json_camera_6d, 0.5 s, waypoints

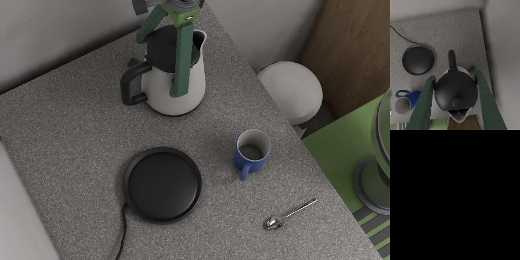R -73 -147 1276, -22 46 86, -51 -81 30, 131. Camera 1299, 4 -36 -93
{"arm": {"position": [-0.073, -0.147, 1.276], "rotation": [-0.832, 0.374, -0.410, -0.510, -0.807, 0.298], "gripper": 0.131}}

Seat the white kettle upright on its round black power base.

{"arm": {"position": [-0.072, -0.164, 1.235], "rotation": [-0.832, 0.377, -0.408, -0.510, -0.809, 0.293], "gripper": 0.114}}
